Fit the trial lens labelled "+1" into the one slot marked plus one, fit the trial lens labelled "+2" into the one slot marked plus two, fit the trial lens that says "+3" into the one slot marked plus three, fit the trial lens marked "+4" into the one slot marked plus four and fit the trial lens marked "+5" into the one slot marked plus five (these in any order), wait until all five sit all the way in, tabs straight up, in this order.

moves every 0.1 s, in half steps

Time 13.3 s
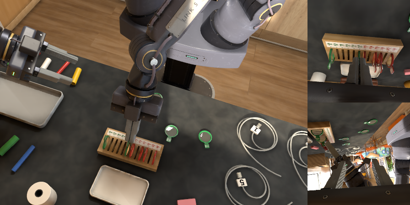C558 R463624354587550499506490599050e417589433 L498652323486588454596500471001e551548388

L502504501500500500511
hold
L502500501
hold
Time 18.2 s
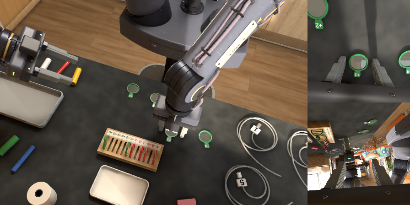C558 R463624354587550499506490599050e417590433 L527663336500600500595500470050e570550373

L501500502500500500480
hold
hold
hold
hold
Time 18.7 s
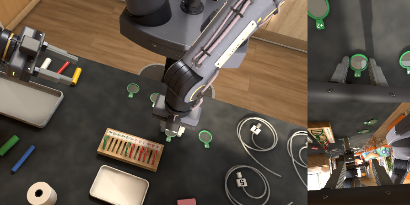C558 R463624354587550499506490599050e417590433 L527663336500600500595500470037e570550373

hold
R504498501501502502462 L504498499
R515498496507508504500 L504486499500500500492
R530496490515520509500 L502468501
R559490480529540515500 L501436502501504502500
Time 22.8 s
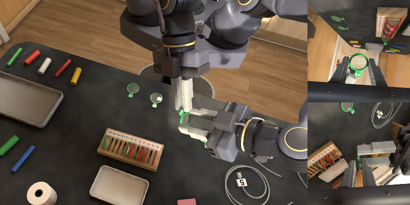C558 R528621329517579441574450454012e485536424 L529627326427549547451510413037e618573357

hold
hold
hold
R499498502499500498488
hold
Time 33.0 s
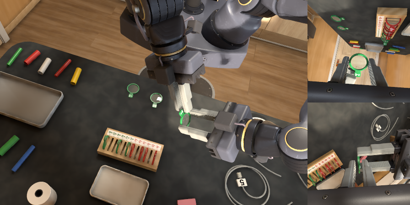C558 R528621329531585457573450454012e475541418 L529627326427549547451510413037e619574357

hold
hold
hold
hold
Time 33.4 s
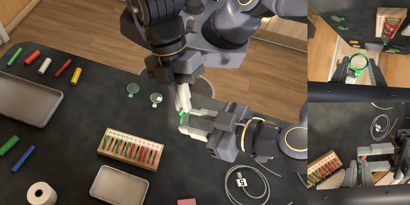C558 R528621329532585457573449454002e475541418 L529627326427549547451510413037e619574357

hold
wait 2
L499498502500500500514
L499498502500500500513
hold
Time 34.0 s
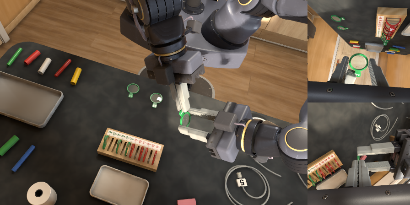C558 R528621329532585457573449454001e475541418 L529627326427549547451510413046e619574357

hold
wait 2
L502498501
R499500502499500502500 L508494498
R486504504498498507500 L519490495
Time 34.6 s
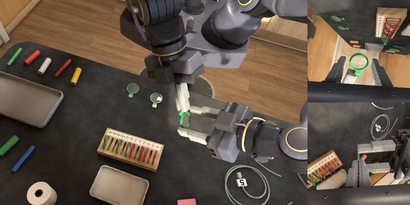C558 R528621329531585457573450454001e475541418 L530626325427549547451510413050e619574357

R466510503496496516500e497500503 L531486492
R435518503494492531500e498498507 L553486497
R403528502491488544500 L576490505
R385532501491486554500 L582496512
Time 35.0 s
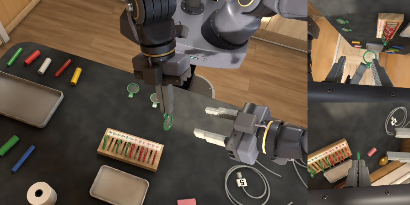C558 R516625329517588455584463460001e475540420 L540624324427549547451510413050e624573360

R372534500493484560500 L570498513
R390532498495486553500 L541498508
R411534492498490540500 L520498505
R441540489501494527500
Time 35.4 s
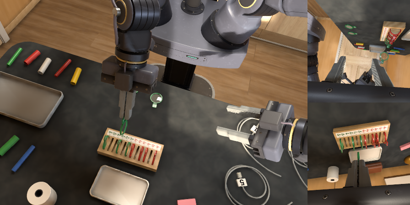C558 R494632328490587452595495470001e478540420 L551624325427549547451510413050e629571364

R468548488
R487554491499498504500
R497552497
R501544502
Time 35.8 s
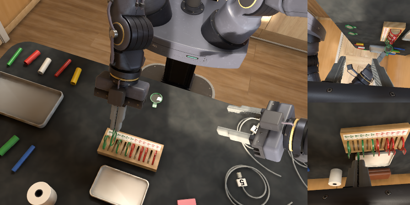C558 R489643325486587452596500472001e481543413 L551624326427549547451510413050e629571364

R501530504 L499498502
R499514502
R499504502
hold
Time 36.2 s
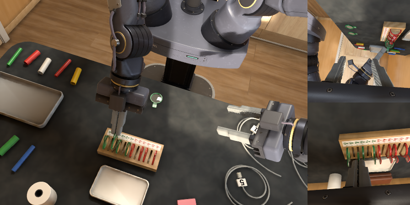C558 R490647326486587452596500472001e482544411 L551624326427549547451510413050e629571364

hold
hold
R501498502498502501500
R501498502496502501500
R501504502496500501500
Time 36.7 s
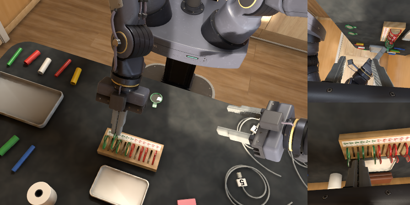C558 R490647326485586451596500471001e483544411 L551624326427549547451510413050e629571364

R499508502496500501500
R499510502
R499506502
hold
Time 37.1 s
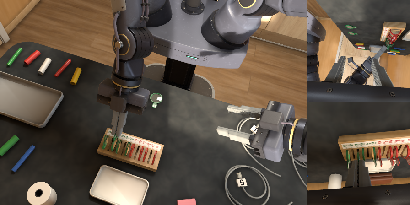C558 R490649326485585450596500471001e485544410 L551624326427549547451510413050e629571364

R499500502
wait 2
R499502502
R499506502
R499512502
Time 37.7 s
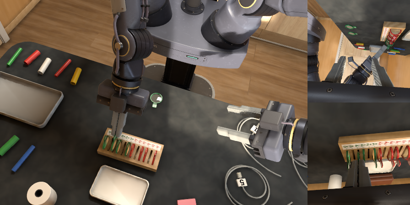C558 R489650326485585450596500471001e486544410 L551624326427549547451510413050e629571364

R501516502
R501514502
R499508502500500500514
R499502502500500500511
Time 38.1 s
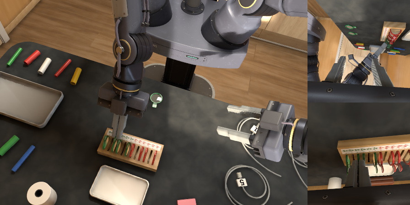C558 R490652326485585450596500471001e487545408 L551624326427549547451510413050e629571364

hold
hold
hold
hold
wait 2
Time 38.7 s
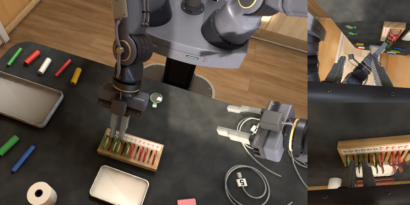C558 R490653326485585450596500471012e487545408 L551624326427549547451510413050e629571364

R502498506
R504498509
R509496510
R512494507
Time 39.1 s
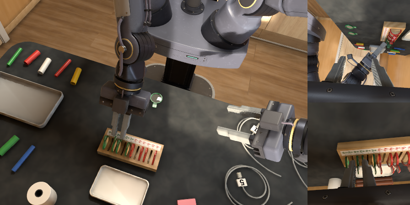C558 R491652327485585450596500471012e488545408 L551624326427549547451510413050e629571364

R511494501
R505496497
R498498492
R496500491
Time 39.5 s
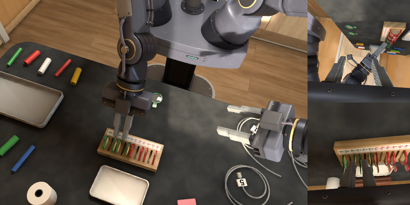C558 R492652326485585450596500471012e489545408 L551624326427549547451510413050e629571364

R496500493
hold
R499498504
R501498510
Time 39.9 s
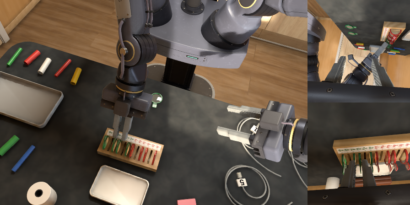C558 R492652325485585450596500471012e488546408 L551624326427549547451510413050e629571364

R502498514
R504498514498500501538
R503494510
R502488506
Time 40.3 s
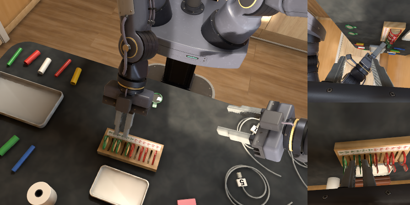C558 R492651327484585449596500471012e490544409 L551624326427549547451510413050e629571364

R499470502e472494513
R499452504502500499500e463488524
R506450517508498498500
R522464536515498496500
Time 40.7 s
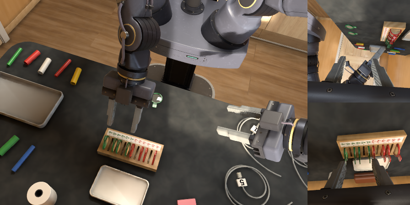C558 R493643329485587452596501472050e484542414 L551624326427549547451510413050e629571364

R542484567527496493500
R561496598541494491500
R575500619549492489500
R581504628552490486500
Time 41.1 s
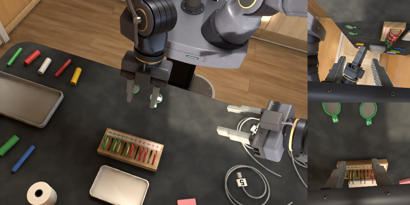C558 R506642348493597478597502476050e480540418 L551624326427549547451510413050e629571364

R571520612546492486500
R553536585536494488500
R530550550521496494500
R512554524510498497500
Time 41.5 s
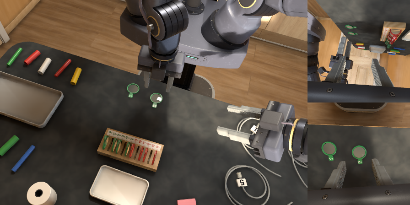C558 R516650363499600499598501481050e480542415 L551624326427549547451510413050e629571364

R502542508504500499500
R499520502
R499506502
hold
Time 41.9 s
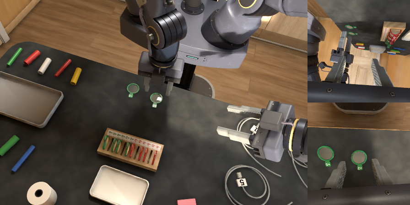C558 R516654363500600500598500480050e481544411 L551624326427549547451510413050e629571364

hold
hold
R498506501
R498516501
R498530501
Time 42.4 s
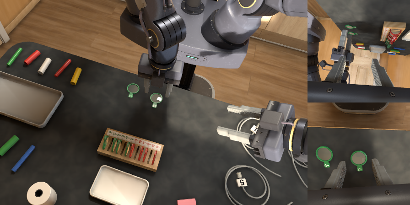C558 R516656363500600500598500480050e481545410 L551624326427549547451510413050e629571364

R499538502
R499538502
R499528502
R498514501
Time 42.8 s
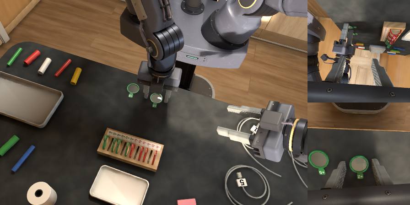C558 R516663363500600500598500480050e483547406 L551624326427549547451510413050e629571364

R500506500
hold
hold
R499500502500500500480
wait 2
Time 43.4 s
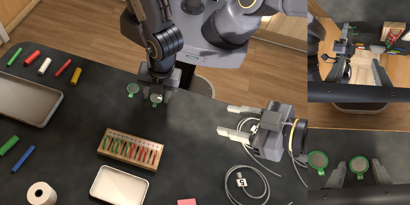C558 R516664363500600500598500481050e483548406 L551624326427549547451510413050e629571364

hold
hold
hold
R498498501
R499486502500502500492
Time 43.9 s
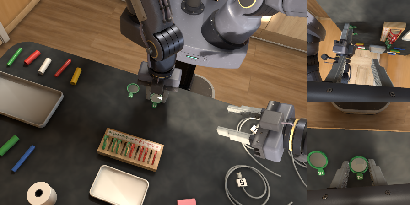C558 R516664363500600500598500481037e483548406 L551624326427549547451510413050e629571364

R499468502499500498500
R498438501
R493414498499492496500 L493498504501498498462
R483406492498476486500 L477496508507488488500
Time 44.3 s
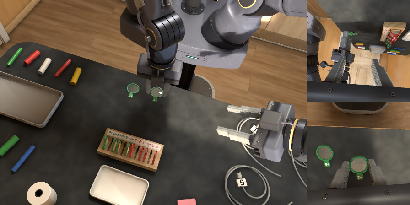C558 R516653363501600500598499482037e480544412 L550624326427550547451510413050e629571364

R469414485497458474500 L457492516515474478500
R452436475492440461500 L427488523523456463500
R444458469485428452500e390534523 L407486531532442455500
R437470465476420448500e384550514 L393484534535428452500
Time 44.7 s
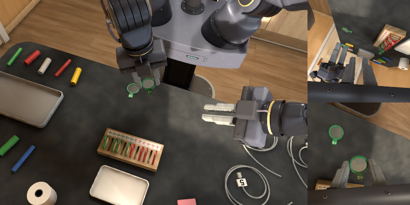C558 R508639358526597500595475520037e462545420 L537622329428560535481532407012e622560369

R435472463467418447500 L389484535537420453500
R437472465459424447500 L391482535534416458500
R439474466453432448500 L395482532532416465500
R440474468450438451500 L398482531530416472500
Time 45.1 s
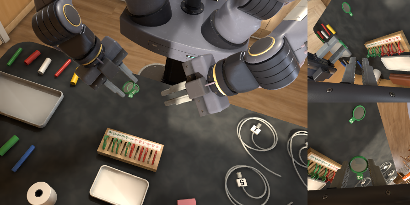C558 R495633350560580499556459572037e441559422 L515619336435575512544550426012e607546378

R444476469449444455500 L405482531527418478500
R447476470447450456500 L405484531524418481500
R452478473450460459500 L403490532523418486500
R461482479458470467500 L409496530518424491500
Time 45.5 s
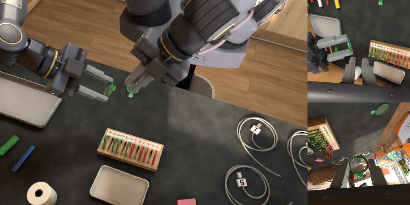C558 R483628344582558499516479596037e428577421 L495617341445583492581551472012e589539386

R478488487473482482500 L430504525511444495500
R493494496486492493500 L457506517506466498500
L481506507
hold
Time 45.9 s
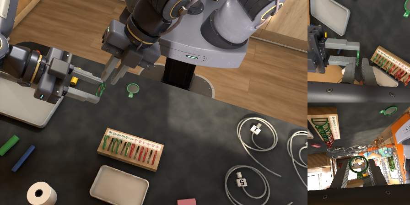C558 R480627342587550499506491599037e425583420 L485618345451585482587550498012e576537392

R504498501500500500500
R502498501 L503500503500500500500
hold
hold
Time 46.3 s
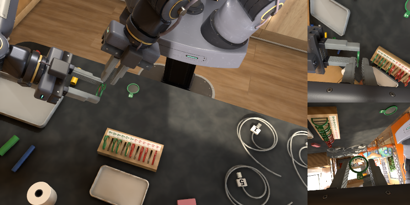C558 R480627342587550499506491599037e425583420 L485618345451585482587550499012e576537392

L502498501
hold
R506498498 L504498501
L506498500
hold
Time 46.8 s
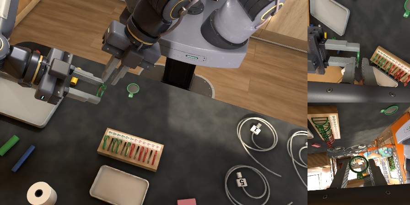C558 R480627342587550499506491599037e425583420 L485618345451585482587550499012e576537392

hold
hold
L500500500
L498502499501500502500
L496506499
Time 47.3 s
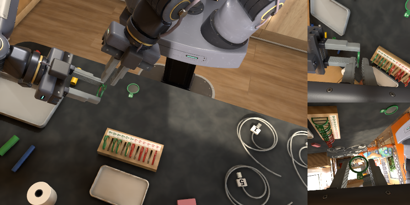C558 R480627342587550499507491599037e425583420 L485619344451585482587550499012e576537391

L494510500501500502500
L494510502
L496508501
hold
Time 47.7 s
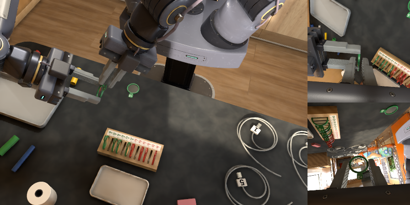C558 R480627342587550499506491599037e425583420 L483621344450585482586551499012e575538390

hold
L502498501500500500488
hold
hold
hold
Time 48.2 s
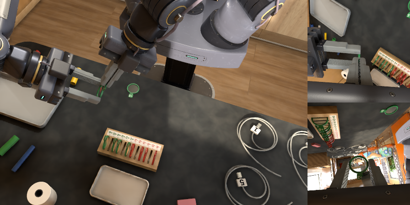C558 R480627342587550499506491599037e425583420 L483621344450585482586551499001e574538390

hold
hold
R502498501500500500515
R502498501500500500513
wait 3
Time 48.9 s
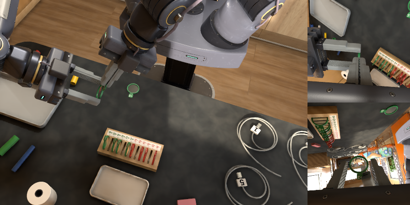C558 R480627342587550499506491599052e425583420 L483621344450585482586551499001e574538390

hold
R501498502
R494494502 L504498501498500501500
R483490505 L511504493492502494500
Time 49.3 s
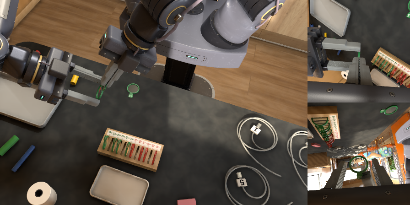C558 R480627342587550499506490599050e425583420 L483621344450585482586551499001e575538390

R470484512 L522514480481506482500
R454486529 L537530461467512467500
R440490549 L553542443454518450500
R440496557 L555546432452520444500
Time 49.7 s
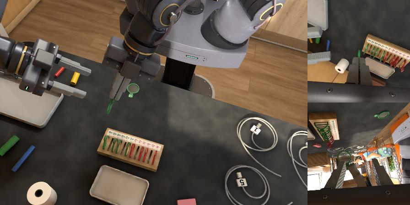C558 R471624347587550499507491599050e423581425 L490627337467588467594529483001e568538394

R453496549 L543542435463516452500
R470498535 L528546443474512465500
L513550462
R499500504 L503554479495502495500
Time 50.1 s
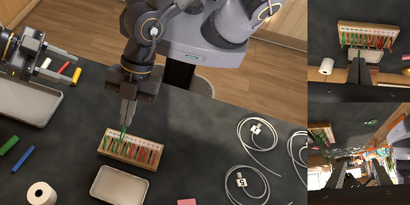C558 R463624354587550499507491599050e421580432 L495637325485587453596501471001e556543394

R502500501 L502554491
L502546499
L502530501
L502514501
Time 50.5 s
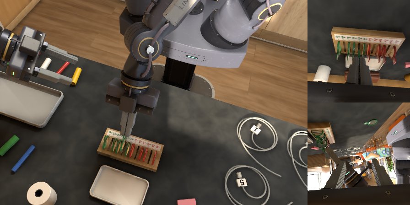C558 R463624354587550499506491599050e421580432 L495646324486586452596500471001e550546393

hold
L502500501
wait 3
L501500502
L501504502
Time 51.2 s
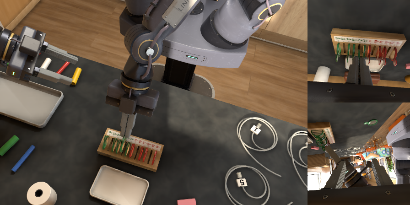C558 R463624354587550499506491599050e421580432 L495647324486586452596500471001e550547393

L500508500
L502510499
L504508501
L502504501
